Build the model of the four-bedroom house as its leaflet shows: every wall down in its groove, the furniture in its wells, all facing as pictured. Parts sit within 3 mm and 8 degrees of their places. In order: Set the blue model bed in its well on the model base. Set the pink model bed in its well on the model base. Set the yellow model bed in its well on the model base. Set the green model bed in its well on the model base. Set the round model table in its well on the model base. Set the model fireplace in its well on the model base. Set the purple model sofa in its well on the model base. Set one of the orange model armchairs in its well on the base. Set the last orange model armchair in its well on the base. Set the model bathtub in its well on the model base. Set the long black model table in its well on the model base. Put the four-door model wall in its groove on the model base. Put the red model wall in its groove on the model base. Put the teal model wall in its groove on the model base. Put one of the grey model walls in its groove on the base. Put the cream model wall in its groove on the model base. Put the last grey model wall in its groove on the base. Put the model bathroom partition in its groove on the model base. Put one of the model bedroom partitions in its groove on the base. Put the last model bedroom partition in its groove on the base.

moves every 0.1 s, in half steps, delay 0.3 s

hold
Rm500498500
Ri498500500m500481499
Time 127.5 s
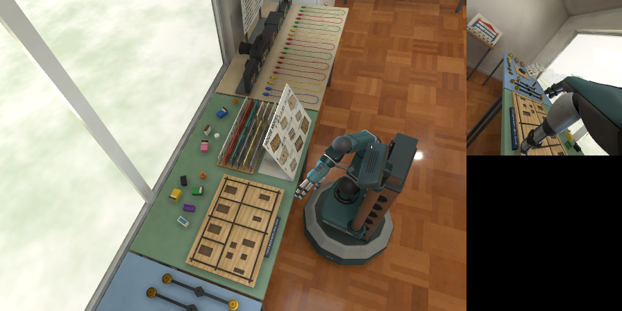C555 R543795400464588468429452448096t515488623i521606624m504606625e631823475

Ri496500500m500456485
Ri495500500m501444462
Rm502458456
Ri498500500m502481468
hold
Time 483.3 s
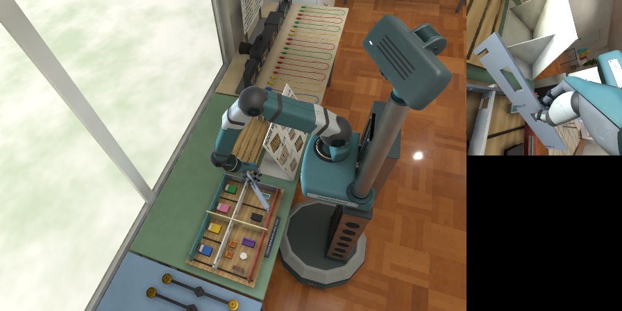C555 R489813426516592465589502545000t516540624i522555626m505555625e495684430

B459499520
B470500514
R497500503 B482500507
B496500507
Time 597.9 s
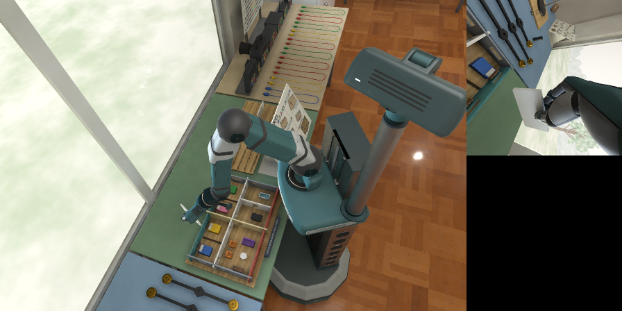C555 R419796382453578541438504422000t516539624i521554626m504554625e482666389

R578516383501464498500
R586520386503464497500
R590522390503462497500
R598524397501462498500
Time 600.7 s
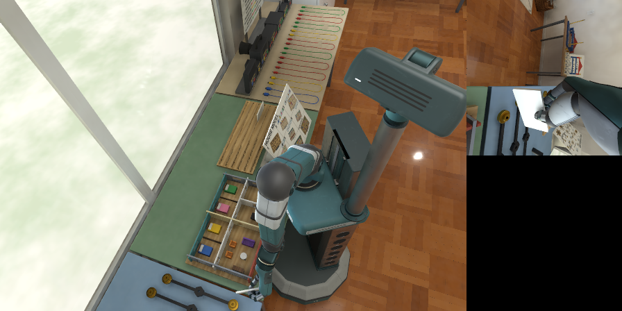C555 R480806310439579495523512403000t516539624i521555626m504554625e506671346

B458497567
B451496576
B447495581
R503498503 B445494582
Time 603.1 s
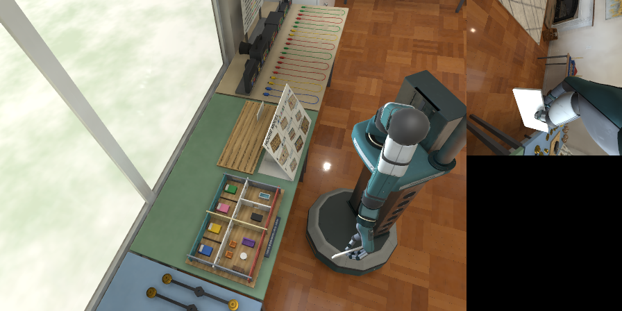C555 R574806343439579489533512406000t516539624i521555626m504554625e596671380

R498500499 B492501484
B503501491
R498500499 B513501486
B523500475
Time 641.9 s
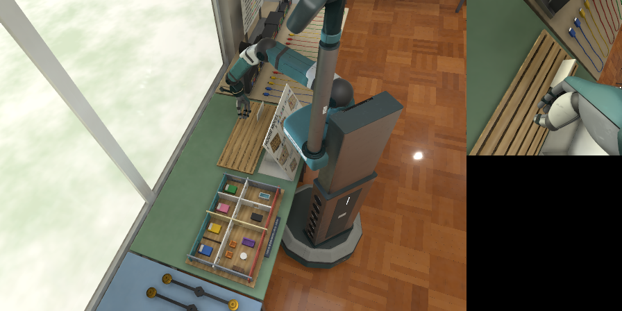C555 R476828544483574435568557547014t515533624i521561626m504562626e512706522

R543496525500554463500
R540496525502552462500
R540496525503550460500
R539496526503548460500
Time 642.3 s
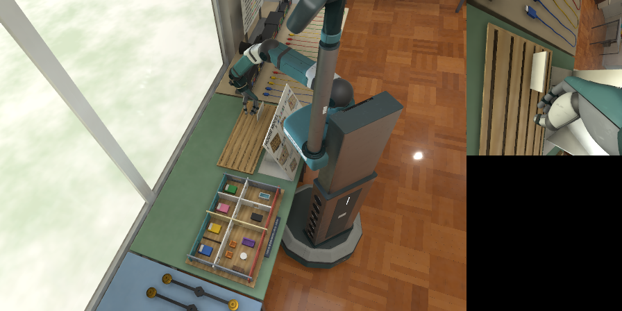C555 R485828550477579443592536513014t515533624i521561626m504562626e516711527

R535500524505542462500
R529506519504534468500
R518520511502520479500
R508530504500510490500
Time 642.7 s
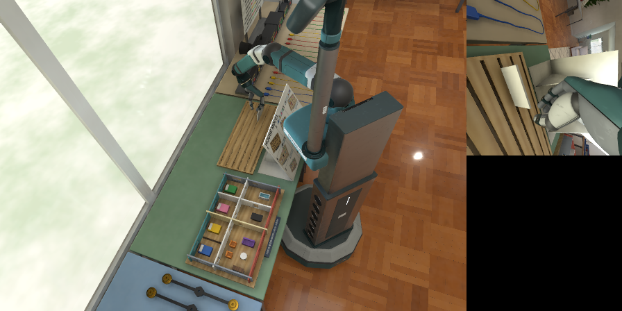C555 R494827557482586453597508477014t515533624i521561626m504562626e519719532

R503522500
R500508500
R500502500500500500500
R500500500
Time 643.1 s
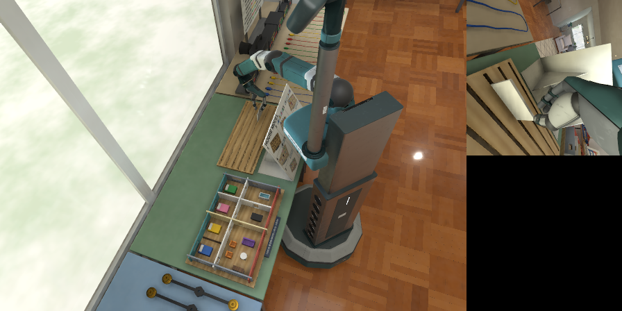C555 R498832559487589456593496464014t515533624i521561626m504562626e522731533

hold
hold
hold
hold
hold
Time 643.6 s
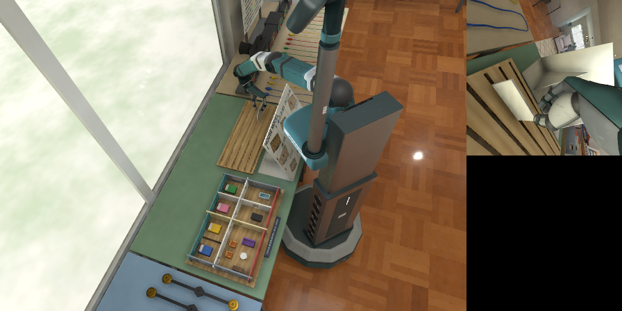C555 R498832559488589456593495464014t515533624i521561626m504562626e522732533

R498500501
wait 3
R503508500505500504500
R504516499509500509500
R506522498509500509500
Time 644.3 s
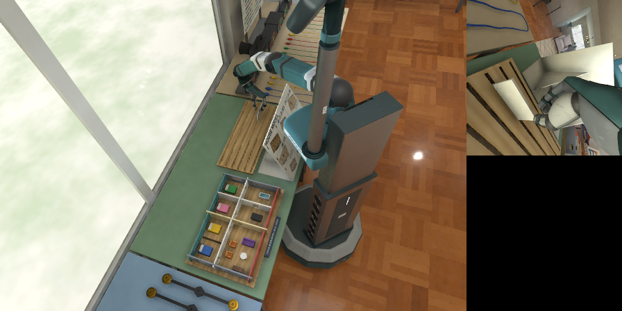C555 R498832559488589456593495464014t515533624i521561626m504562626e522733533

R503524498506500505500
R502524499
R503520498
R504512499
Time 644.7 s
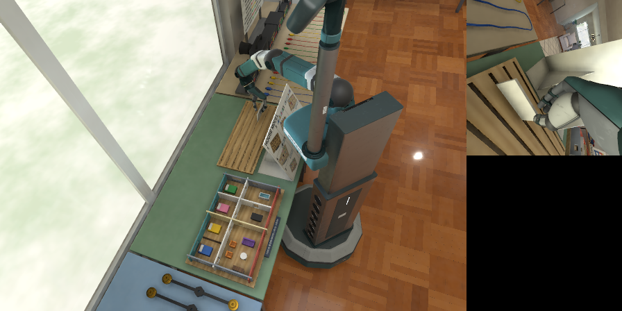C555 R498835559484590460593501464014t515533624i521561626m504562626e522729534

hold
R500500500
hold
Rt500504501i500494500m501494500
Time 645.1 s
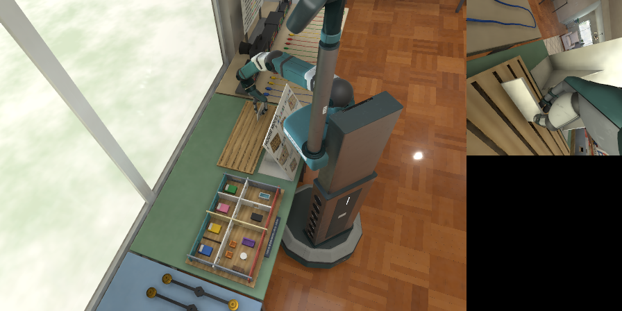C555 R499839559483591461593502464014t515533624i521561626m504562626e522731534

hold
Rt500505500i500493500m500494500
Rt500506500i500493500m500494500
Rt500503500m500494500
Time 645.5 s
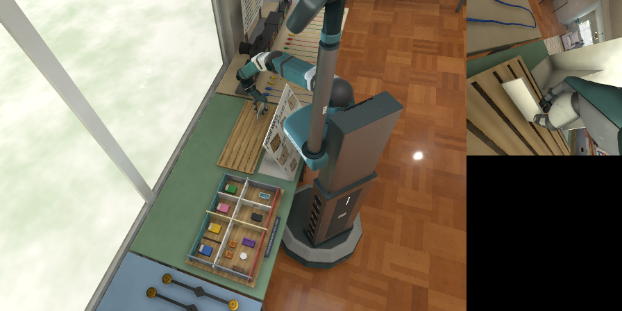C555 R499839559483591461593503464013t515533624i521560626m504561626e522731534

Rt501510497i500494497m500498498
Rt502519492i499489494m500496496
Rt503527488i499486492m500494495
Rt503524489i499485493
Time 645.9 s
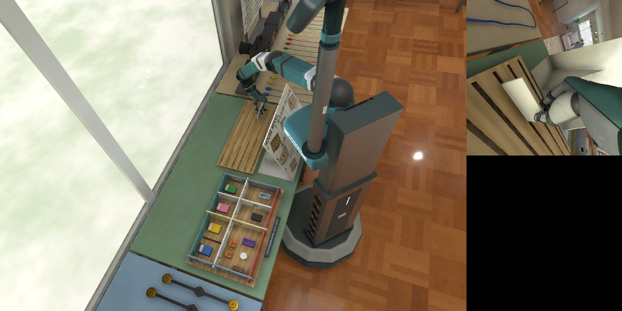C555 R499839559483591462593503464003t515536626i521554627m504554626e522731534

Rt504523490i499484493m501492496
Ri499487495
Rt504522491i498487495
hold
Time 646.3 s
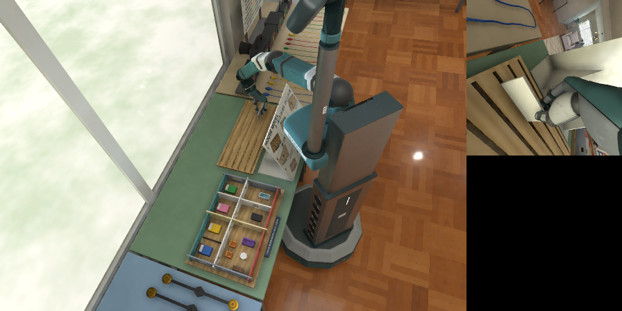C555 R499839559483591461593503464000t515539624i521554625m504555625e522731534

hold
hold
hold
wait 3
R499478498
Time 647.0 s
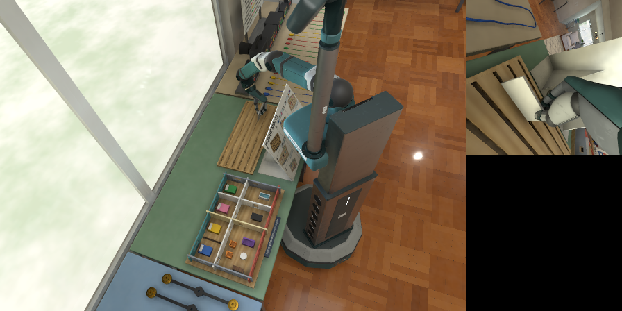C555 R499839559483591461593503464000t515539624i521554626m505555625e522731533

R495456494500498500500
R477444475500492500500
R456446453498484501500
R436450435498476501500
R428452424498474501500
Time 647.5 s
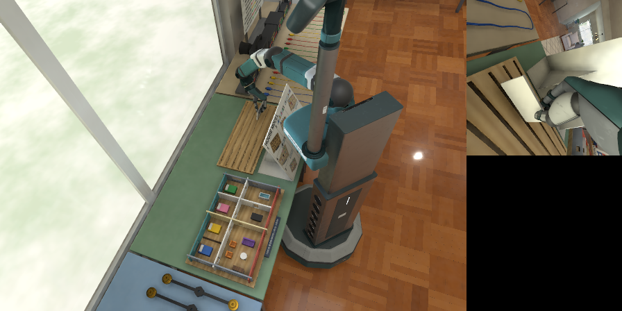C555 R498833558483591461594503465000t516539624i521554626m505555625e521726533

R425452421498472501500
R428454424498474501500
R437460434498476501500
R450466448498480501500
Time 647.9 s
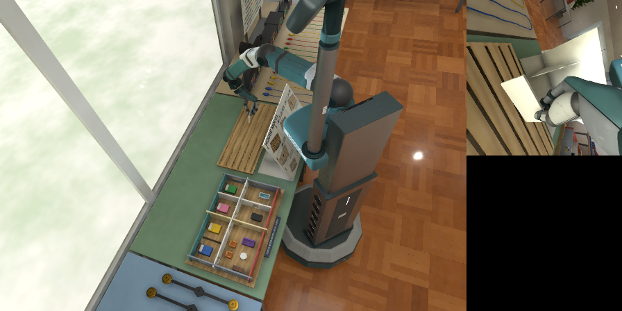C555 R484823543489591459598503482000t516539624i521554626m505555625e513715524

R467476465498486501500
R479484478500492500500
R489492491500496500500
hold
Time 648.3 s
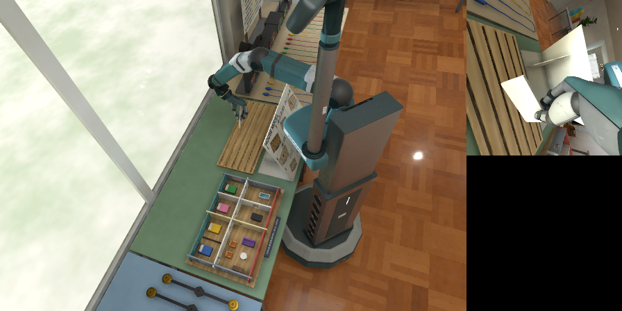C555 R471815529496590457600504498000t516539624i521554626m505555625e504709513

hold
hold
hold
hold
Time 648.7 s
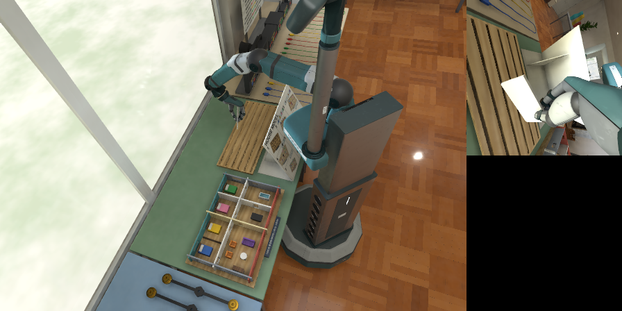C555 R469813527497590457600504501000t516539624i521554626m505555625e503709510

B497500504
B488500515
B476499529
R500496490 B463499540
B454499548
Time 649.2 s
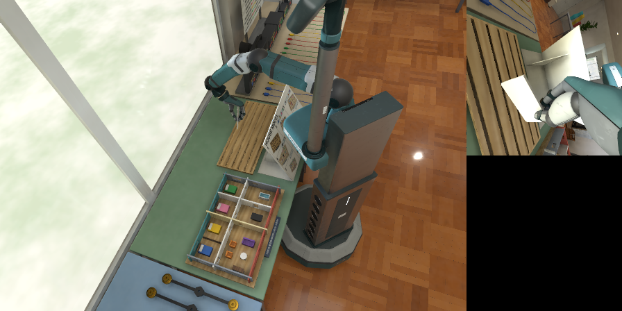C555 R469813526497590457600504502000t516539624i521554626m505555625e503709509

B447498559
R501498497 B445498566
B445498566
B449498563
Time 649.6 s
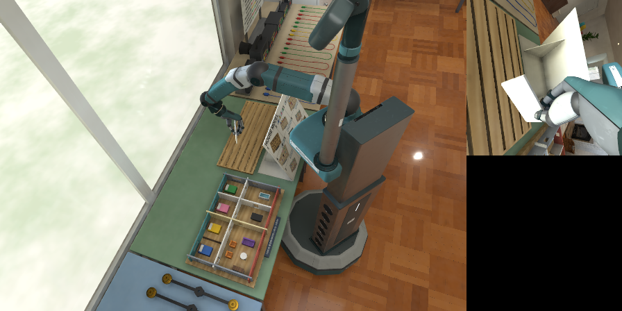C555 R467813498503590457599504515000t516539624i521555626m505555625e503709486

B455498556
B465499543
B477500528
R497502507 B491500513
